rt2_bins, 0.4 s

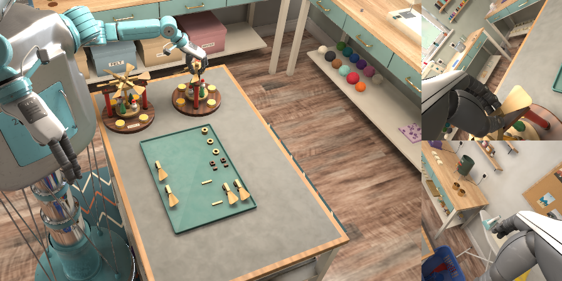R 440 -115 615, 0 0 -100, 100 -8 0, 96, tips 15 -12 123, 21 106 124, 4 106 125. L 90 687 198, -1 5 -100, -78 -62 -3, 9, tips 15 -34 124, 24 -57 125, 6 -58 125. Base. Camera 966 -324 1208, -42 54 -73, 76 65 4

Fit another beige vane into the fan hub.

0 128 128 128 128 128 128 0 128 128 128 128 128 128 128 128 128 128 128 128 128 128 128 215 129 133 129 128 124 128 128 123 129 128 128 128
